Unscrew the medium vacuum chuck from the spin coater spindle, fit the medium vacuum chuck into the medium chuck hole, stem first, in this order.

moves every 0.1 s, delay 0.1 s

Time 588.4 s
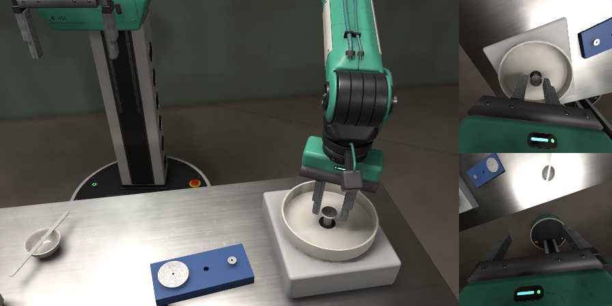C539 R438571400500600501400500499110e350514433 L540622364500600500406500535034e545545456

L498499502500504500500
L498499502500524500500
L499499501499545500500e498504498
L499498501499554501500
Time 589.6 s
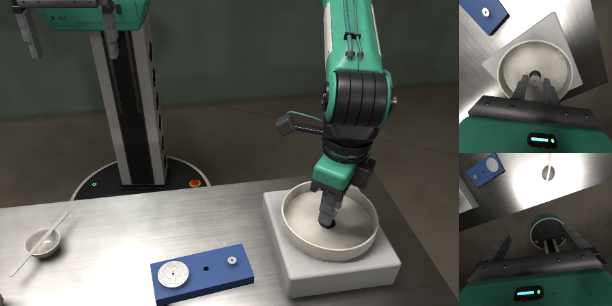C539 R438571400499600501400499499110e350514433 L540622365500600500563500578034e547548457

L499499502500557500500e497504497
L499499501500557500500
L499498501499556500500
L499499502499556500500e498504497
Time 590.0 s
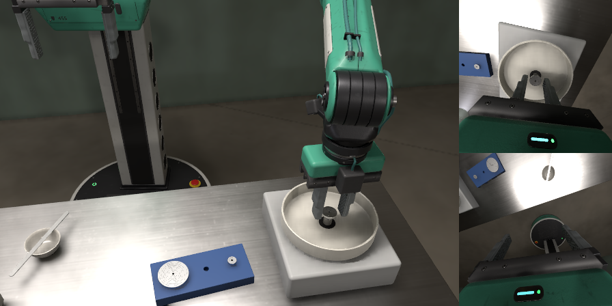C539 R438571400500600501400500499110e350514433 L539622364500600500600500504034e547549457

L500498502500556500500
L499497501500557500500e496502497
L499499501499556500500
L499499501499557500500
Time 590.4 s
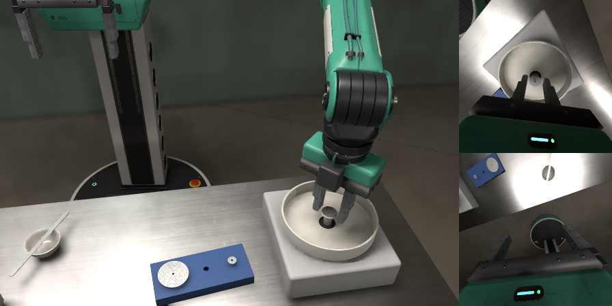C539 R438571400500600501400500499110e350514433 L539622365500600500571500429034e547551457

L499499502499557500500e497502496
L499498501499557500500
L499497501499557500500
L499499501499557500500e497504497
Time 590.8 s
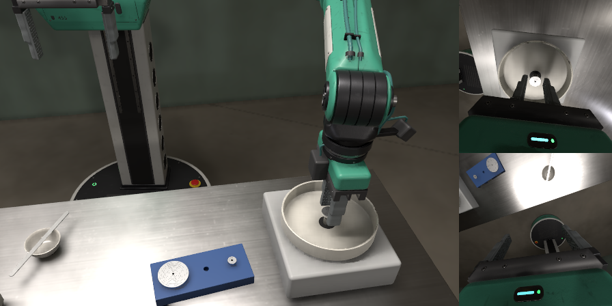C539 R438571400500600501400500499110e350514433 L539622364500600500495500400034e547551457

L499499501499557500500
L499498501499557500500
L499498502500556500500e497504498
L499498502499556500500
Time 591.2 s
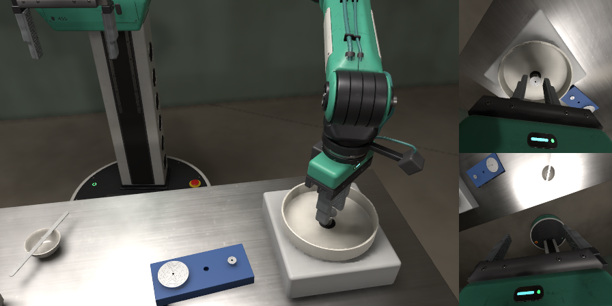C539 R438571400500600501400500499110e350514433 L539622365500600500422500437034e547553457

L499498501499553500500e497502497
L499499501500534500500
L498499501500512500500
hold
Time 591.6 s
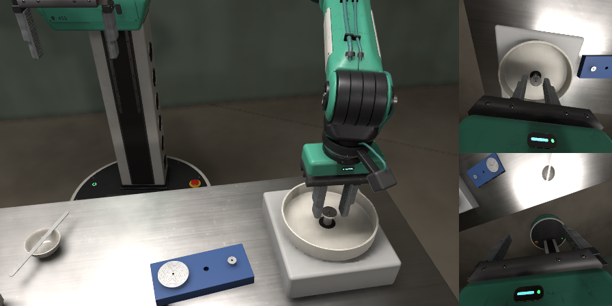C539 R438571400500600501400500499110e350514433 L539622364500600500400500493034e547553457

L500498501500500500466
L499498501
hold
hold
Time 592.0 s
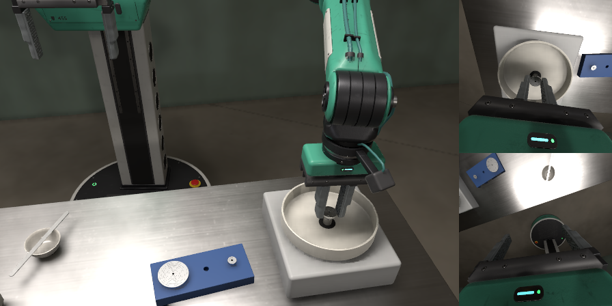C539 R438571400500600501400500499110e350514433 L539622364500600500400500494024e547553457

L500499502500496500500
L500499502500476500500
L500498502500455499500e497498497
L499498501500446499500
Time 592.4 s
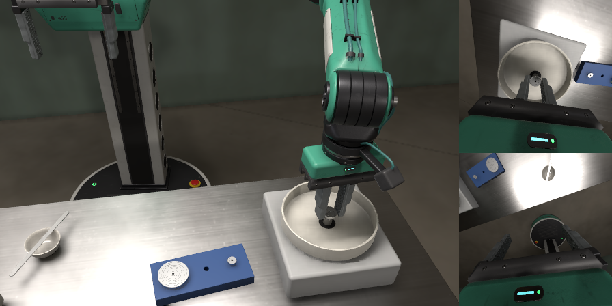C539 R438571400500600501400500499110e350514433 L539622364499600500404500471023e547553457

L499498501501444499500
L499498501501443499500e495499495
L499498501501443499500
L499498501501443499500
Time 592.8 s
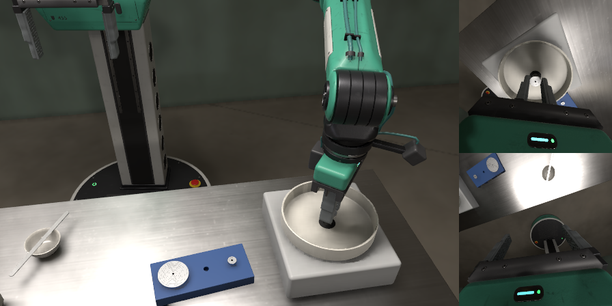C539 R438571400500600501400500499110e350514433 L539622365500600500457500410023e547552457

L499499501501443500500e495499495
L499499501501443500500
L499499501501443500500
L499499501501444500500e496500496
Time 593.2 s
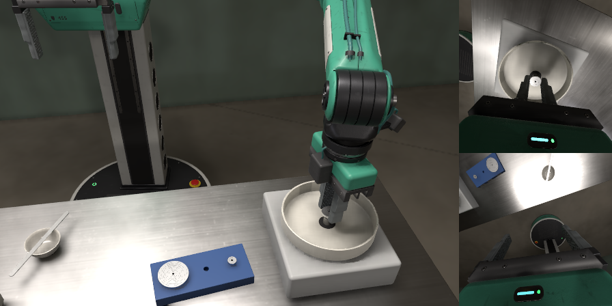C539 R438571400500600501400500499110e350514433 L539622365500600500538500408023e547551457

L499498501501443500500
L499498501501443500500e495497494
L499498501501443500500
L499498501501443500500
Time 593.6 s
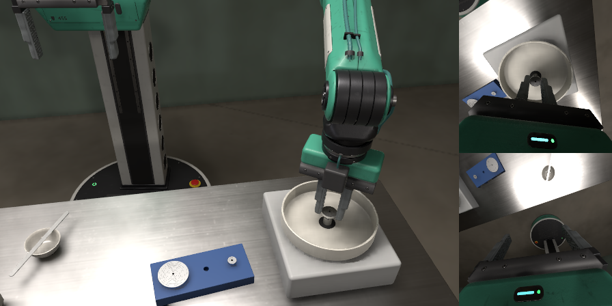C539 R438571400500600501400500499110e350514433 L539622365500600500594500466023e547550457

L499498500500443500500e496498496
L500498500500444499500
L500498500500443499500
L500499500500443500500e496499495
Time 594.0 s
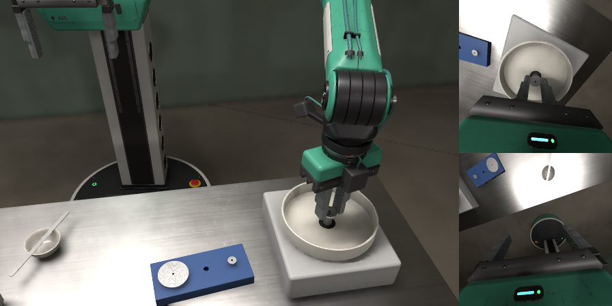C539 R438571400500600501400500499110e350514433 L539622365500600500588500547023e547549457

L500499501500443500500
L500499501501443499500
L500499501501443499500e496500496
L500499501501443499500
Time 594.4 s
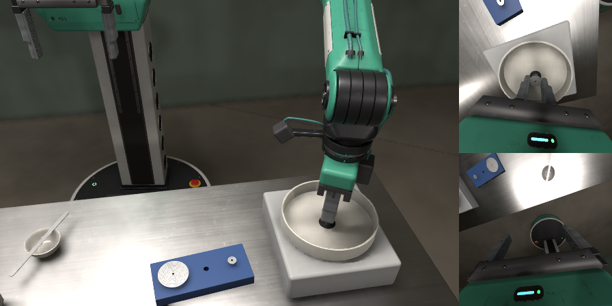C539 R438571400500600501400500499110e350514433 L539622365500600500524500597024e546548457

L500498501501443499500e495497496
L500498501501444499500
L500498501501444499500e495497496
L500498501501443500500
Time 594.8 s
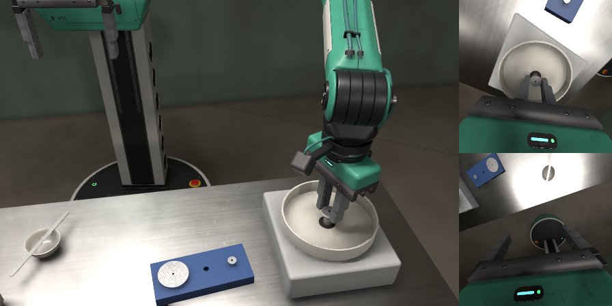C539 R438571400500600501400500499110e350514433 L539622365500600500444500583024e546547456

L500498501500447500500
L500498501500467499500e496498497
L500498501500488499500
hold
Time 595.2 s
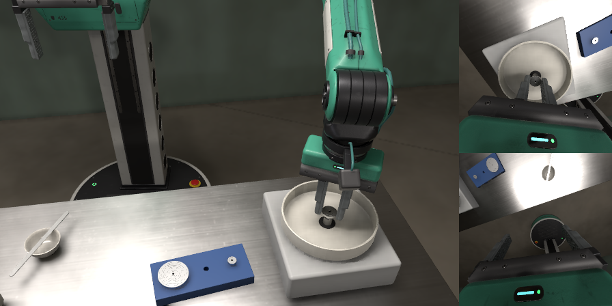C539 R438571400500600501400500499110e350514433 L539622365500600500407500536024e546545456

L500499501500500500500
hold
hold
L500498501500500500510
hold
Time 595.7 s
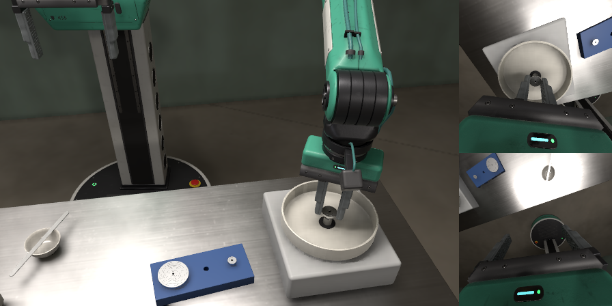C539 R438571400500600501400500499110e350514433 L539622365500600500406500535024e545545456

L499499502
L498499502
L498498502500504499500
L499498501500522499500
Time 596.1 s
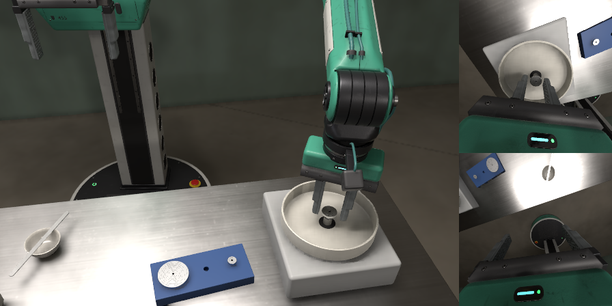C539 R438571400500600501400500499110e350514433 L540622365500600500406500535034e546545456

L499498501499542500500
L499499501499551501500e498504498
L499499502499553500500
L499498501499553500500
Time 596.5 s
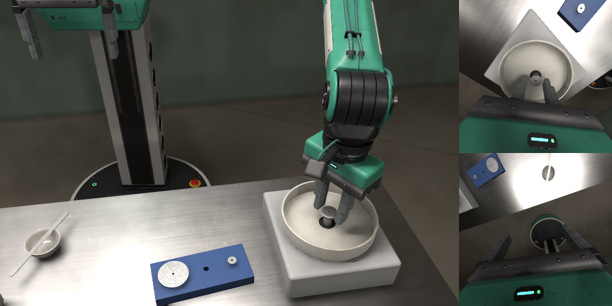C539 R438571400500600501400500499110e350514433 L540622365500600500442500582034e546546456

L499498501500554500500e496504496
L499499501500553500500
L498498501499553500500
L499499502499553500500e498504497
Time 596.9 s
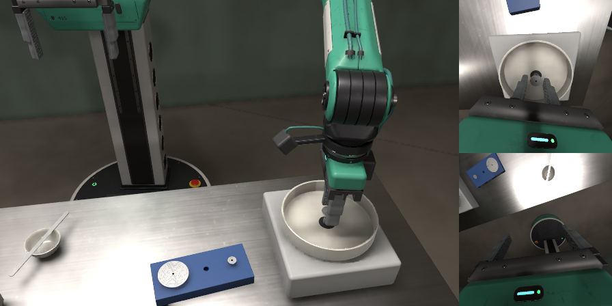C539 R438571400500600501400500499110e350514433 L539622364500600500518500598034e546547456

L499498502500553500500
L499498501500553500500
L499499501499553500500
L499499501499553500500e498504498
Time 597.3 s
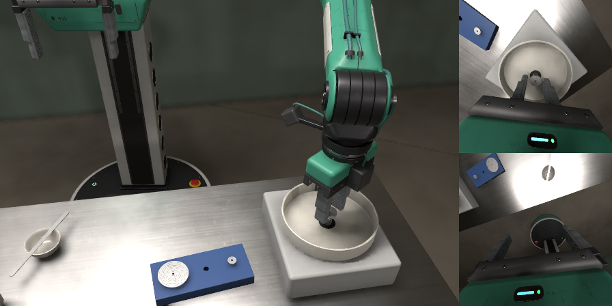C539 R438571400500600501400500499110e350514433 L539622364500600500582500558034e546549457

L499498502500554500500
L499498502500553500500e496501496
L499499502499553500500
L499498501499553500500
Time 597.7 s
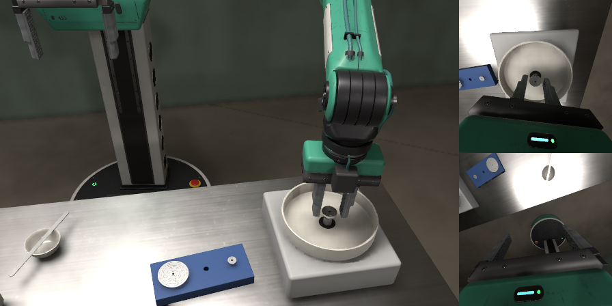C539 R438571400500600501400500499110e350514433 L539622365500600500599500483034e547550457

L500499501500553500500e496505496
L499498501499553500500
L499498501499553500500
L499499502499553500500e497501496
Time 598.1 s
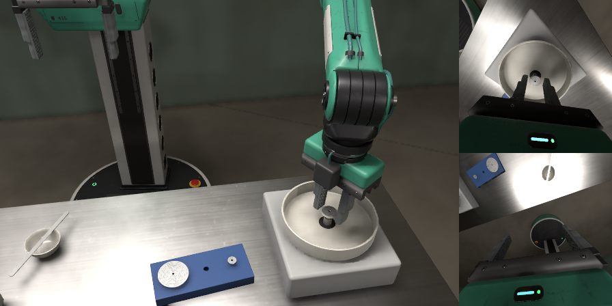C539 R438571400500600501400500499110e350514433 L539622365500600500558500418034e547551457

L499499501500549500500
L499498501500532500500
hold
L499498501499502500500
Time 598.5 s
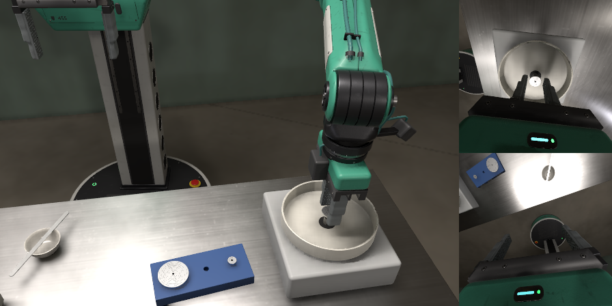C539 R438571400500600501400500499110e350514433 L539622365500600501504501400034e547551457

L499498501499500500466
hold
hold
hold
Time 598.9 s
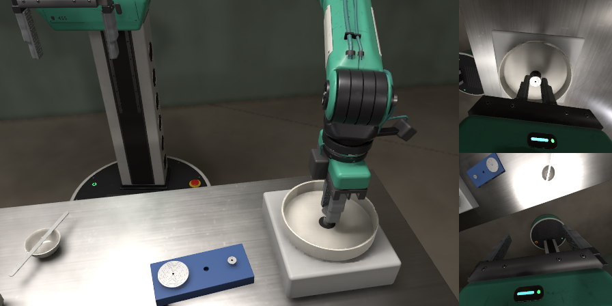C539 R438571400500600501400500499110e350514433 L539622365500600500504500400024e547551457

L499499501500496500500
L499499501500478500500
L499499501500459500500
L499499501501449500500e495499494
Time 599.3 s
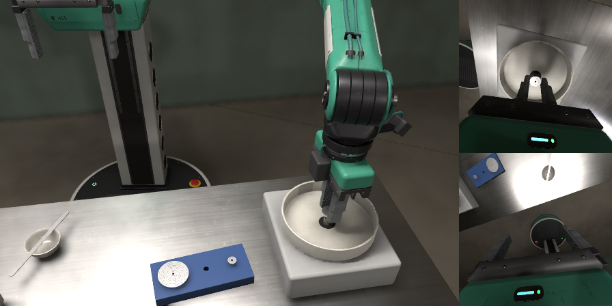C539 R438571400500600501400500499110e350514433 L539622365500600500525500403023e547551457

L499499501501447500500
L499499501501447499500
L499499501501446500500e496499496
L499499501501446500500
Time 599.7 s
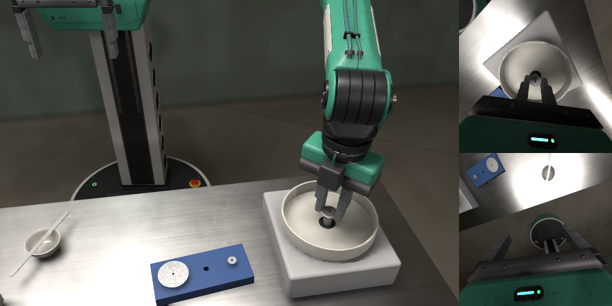C539 R438571400500600501400500499110e350514433 L539622365500600500586500449024e547551457

L499498500500446500500
L499498500500447500500e496499495
L500498500500447500500
L500499500501447499500
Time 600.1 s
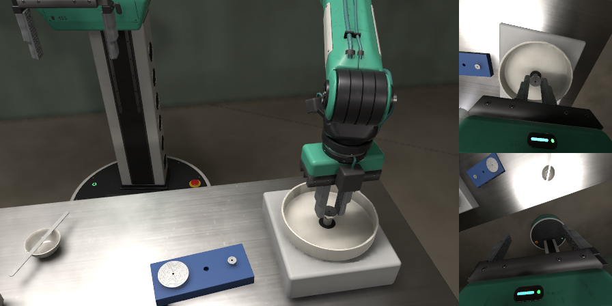C539 R438571401500600501400500499110e350514433 L539622365500600500597500525024e547550457

L500499500501447499500e495499496
L500499500500446499500
L500499500500446499500e496496497
L500499501500447499500
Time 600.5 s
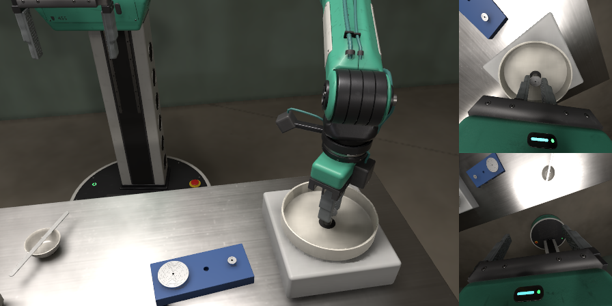C539 R438571400500600501400500499110e350514433 L539622365500600500551500586024e546549457

L500499501500450499500
L500499501501468499500
hold
L500499501500498500500
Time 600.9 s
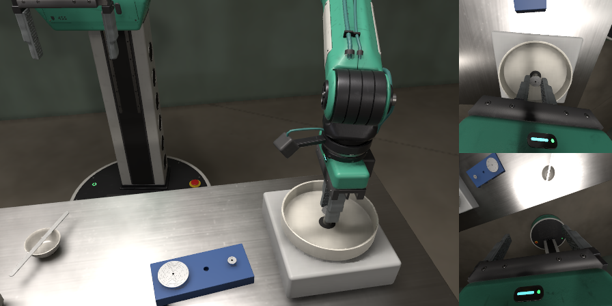C539 R438571400500600501400500499110e350514433 L539622365500600500496500600024e546548457

hold
L500499501500500500510
hold
hold
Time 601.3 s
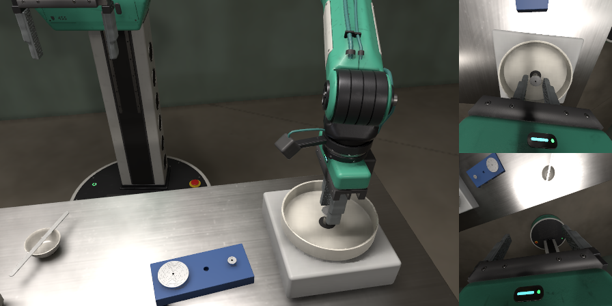C539 R438571400500600501400500499110e350514433 L539622365500600500495500600034e546548457

hold
L498497501500501501500
L498497501499502506500
L497497501499504512500
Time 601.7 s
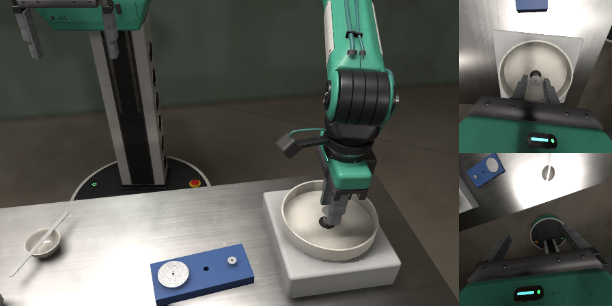C539 R438571400500600501400500499110e350514433 L539621364498600500496500600034e546548457

L498497502500504515500
L498497502500504515500
L497497501500504515500
L497497501500504516500e493511491
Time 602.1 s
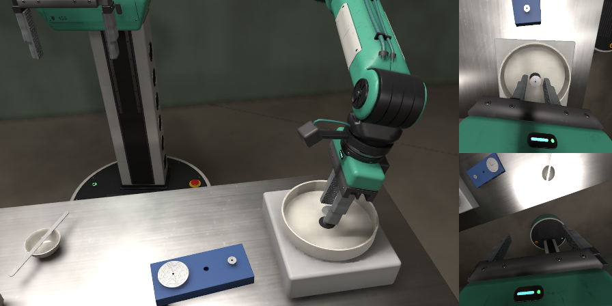C539 R438571400500600501400500499110e350514433 L539621365477597500502500600034e547552457

L497497501501504516500
L498497502501504515500
L498498502501503512500
L499498502500502509500
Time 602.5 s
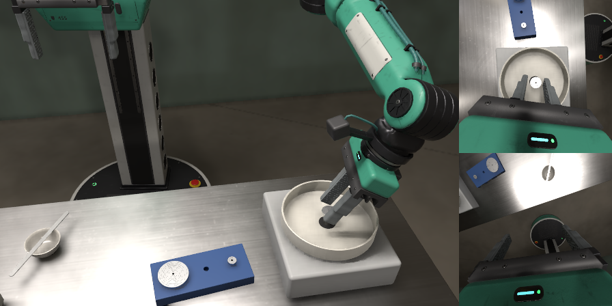C539 R438571400500600501400500499110e350514433 L538620365456590504508500600034e545556455

hold
L498498502500501502500
hold
hold
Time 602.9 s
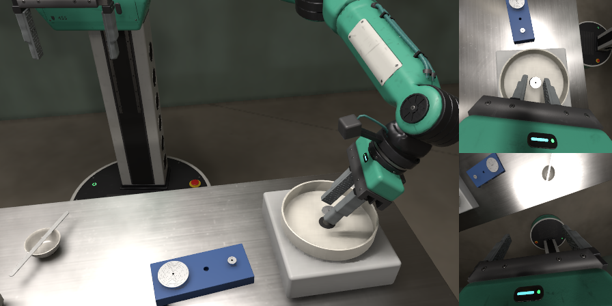C539 R438571400500600501400500499110e350514433 L538620365450586505510500600034e543559453

hold
hold
L498499503500500499466
hold
hold
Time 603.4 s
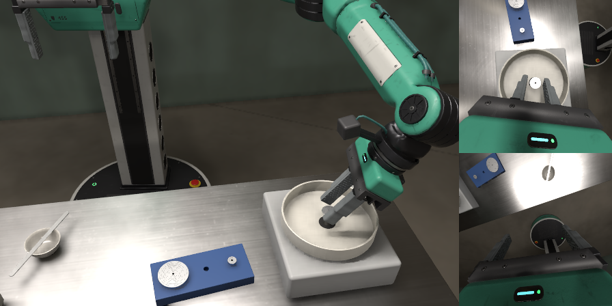C539 R438571400500600501400500499110e350514433 L538621365450587505510500599034e543559453

hold
hold
hold
L498498502500498500500
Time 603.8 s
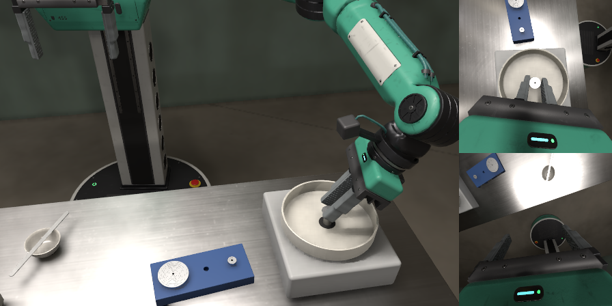C539 R438571400500600501400500499110e350514433 L538621365450587505510500600024e543559453

L498498501500492500500
L498498501500485500500
L498498501500481500500
L499498501500480500500
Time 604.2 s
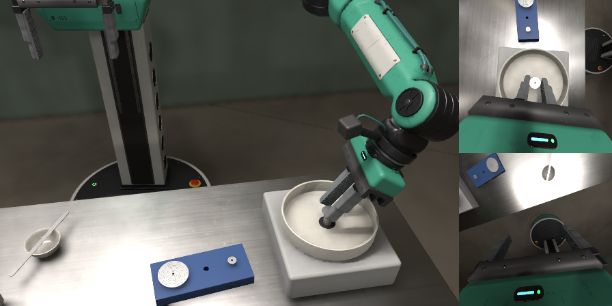C539 R438571400500600501400500499110e350514433 L538621365450587497495500600024e547558457

L498498501501481500500
L498498501501481501500e511495514
L499498500500480501500
L499498501500480500500
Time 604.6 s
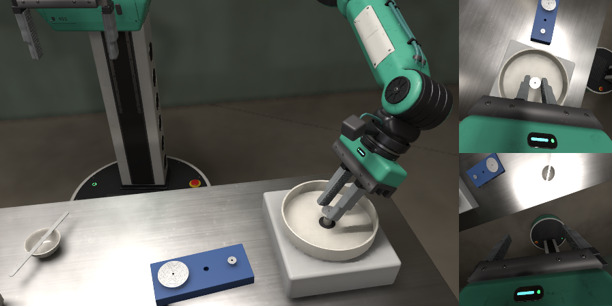C539 R438571400499600501400500499110e350514433 L538621364453586483466500594024e554557465

L499498501500481500500
L499498500500481500500
L499499500500481500500
L499499501500481500500
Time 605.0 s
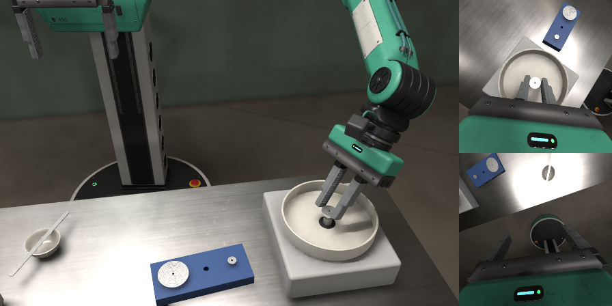C539 R438571400500600501400500499110e350515433 L538620364460587471441500581024e558555472

L499498501500481500500
L499498501500482500500e503493505
L499497501500488500500
L499494501
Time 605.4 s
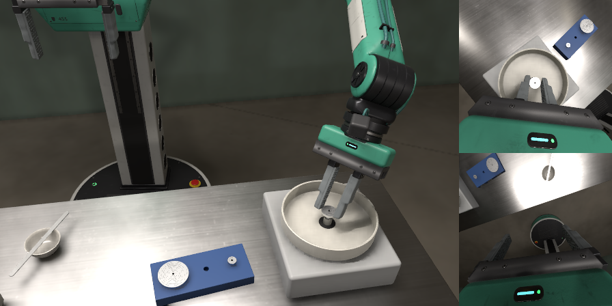C539 R438571400500600501400500499110e350514433 L538620364469587460422501562024e561552477

hold
hold
hold
hold
hold
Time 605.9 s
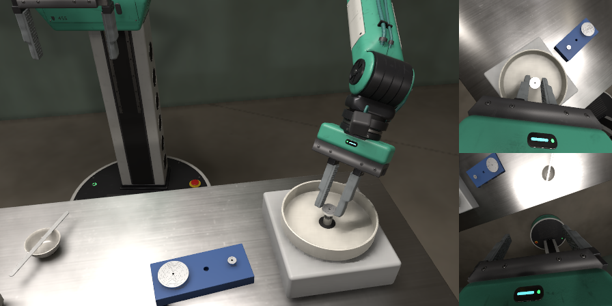C539 R438571400500600501400500499110e350514433 L538619364470587460421500561024e561551477

L496491501500501500500
L491484500500502500500
L480480498500503500500
L468481495500504500500
